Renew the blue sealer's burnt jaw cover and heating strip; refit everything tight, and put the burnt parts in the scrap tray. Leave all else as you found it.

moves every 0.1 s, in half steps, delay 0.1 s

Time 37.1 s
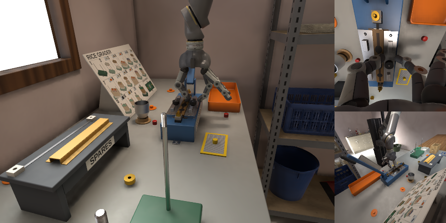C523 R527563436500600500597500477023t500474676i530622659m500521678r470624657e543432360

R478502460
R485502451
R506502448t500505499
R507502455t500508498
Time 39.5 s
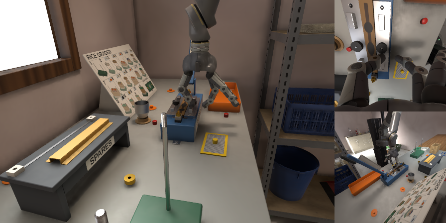C523 R525563423500600501597500477023t500477675i530622659m500523678r470624657e544429351

R494498501t500498501
R460500510
R430500522
R459502530t500499500
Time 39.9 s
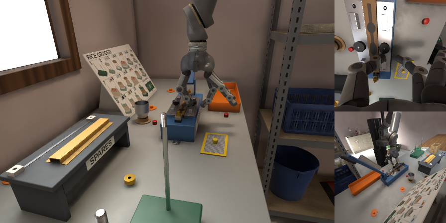C523 R519563424500600500597500477025t500475676i530623659m500523678r470624657e541433351

R509500534
R525500536
R517500545m500498500
R504502551t500505499m500493499
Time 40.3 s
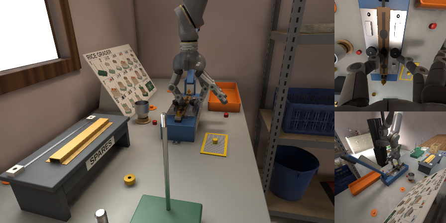C523 R517563429500600499597500477037t500471677i530623659m500531679r470624657e541435356

R498502550m500489498
R533500521m500488498e515490522
R566500490m500493499
R545500472m500501500
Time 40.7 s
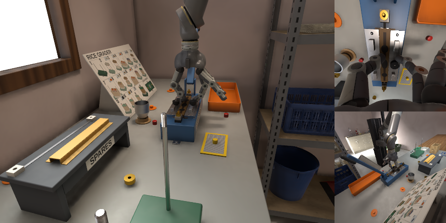C523 R523563437500600500597500477023t500475676i530623659m500521678r470624657e543433361

R495500465
R476502460
R483502449
R504502446
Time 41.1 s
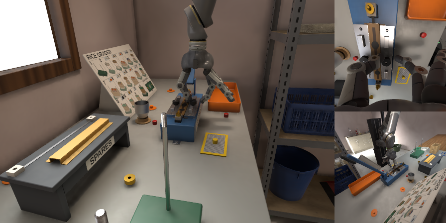C523 R523563431500600501597501477030t500469677i530623659m500523678r470624657e543431355

R507502453t500507498
R472502482t500508498
R438502511
R461502529t500501500
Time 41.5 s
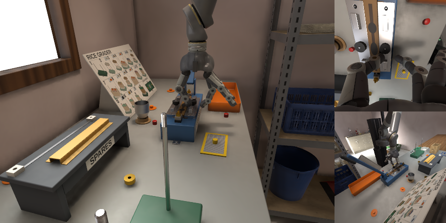C523 R519563424500600501597500477025t500475676i530623659m500523678r470624657e542433352

R507500535
R523498536t500497501
R515500545
R497500548m500494499
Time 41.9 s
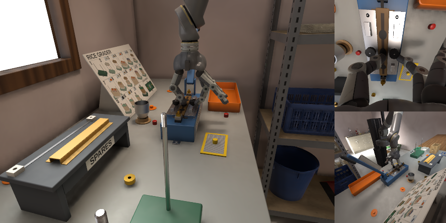C523 R519563431500600500597500477031t500475676i530623659m500530679r470624657e541434357

R495500544m500491498
R532500519m500490498
R566500492m500493498
R543500470m500499500
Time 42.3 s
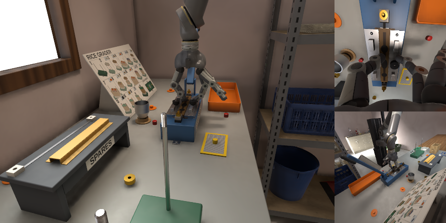C523 R523563437500600500597500477024t500474676i530623659m500522678r470624657e543433361

R495500465m500502500
R476502460t500501500m500502501
R485502451
R506502448t500506499
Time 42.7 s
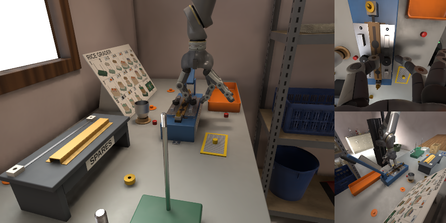C523 R523563431500600501597501477030t500469677i530623659m500523678r470624657e543431355

R509502455t500508498
R470502481t500509498
R436502511t500507498
R459502528t500501500
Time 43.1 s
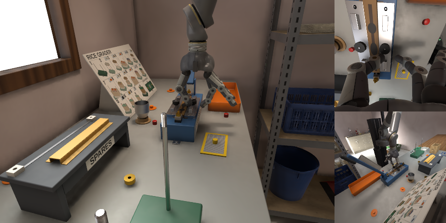C523 R519563424500600501597500477024t500475676i530623659m500523678r470624657e541433352

R507500535t500499500
R525498536t500496501
R516500543
R495502544m500494498
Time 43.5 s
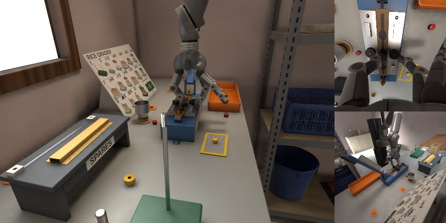C523 R519563431500600500597500477031t500475676i530623659m500529680r470624657e541435357

R494500540t500499500m500492497
R532500517m500491497
R566500492
R543500472m500500501
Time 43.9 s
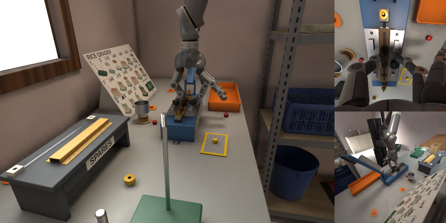C523 R523563437500600500597500477025t500474676i530623659m500522677r470624657e543433360

R495500465m500502501
R477502462t500501500
R488504456
R507500453t500507499
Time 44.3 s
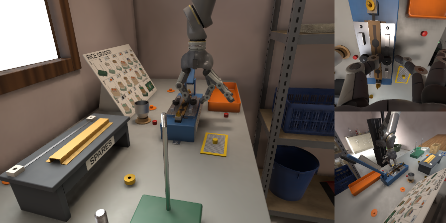C523 R523563430500600500597500477030t500469677i530623659m500523678r470624657e543431355

R508502459t500508499
R472502484t500509498
R434500510t500504499
R457502528t500499500
